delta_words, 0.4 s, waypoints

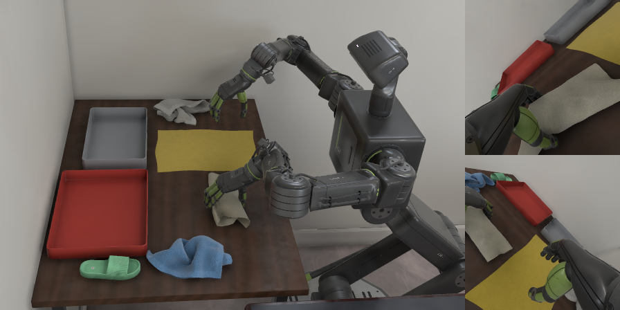R 46 970 1651, 0 100 1, -95 0 -32, 69, tips 15 5 124, 21 89 125, 4 89 125, -13 90 121, -27 91 108. L 42 1110 1385, -10 99 -1, 99 10 2, 83, tips 15 2 125, 21 -96 126, 4 -96 125, -13 -96 122, -28 -96 107. Base. Camera 1935, 3 56 83, 100 -6 0

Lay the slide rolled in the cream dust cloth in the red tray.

R right 0 open 1t500501500i500500500m500500500r500500500l500500500 L down 2 away 1 ccw 1 tipright 2 open 12t500505500i500494500m500493500r500494500l500494497 B500500500
